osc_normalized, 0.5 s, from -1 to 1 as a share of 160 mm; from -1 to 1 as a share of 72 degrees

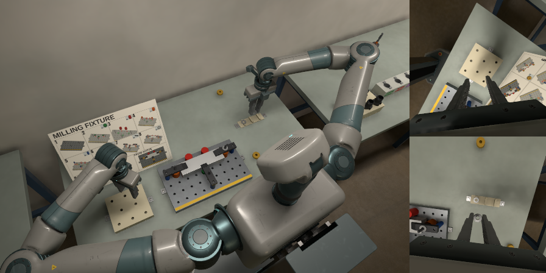R 493 -302 142, 1 -1 -100, -8 -100 1, 25. L 405 349 158, 0 0 -100, 82 57 0, 48. Base. Camera -58 341 1136, 45 -31 -83, -51 -86 4

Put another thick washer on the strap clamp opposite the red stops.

[-0.340, 0.791, 0.004, 0.000, 0.000, 0.000, 1.00, 0.001, 0.002, -0.001, 0.000, 0.000, 0.000, 0.25, 0.000, 0.000, 0.000]
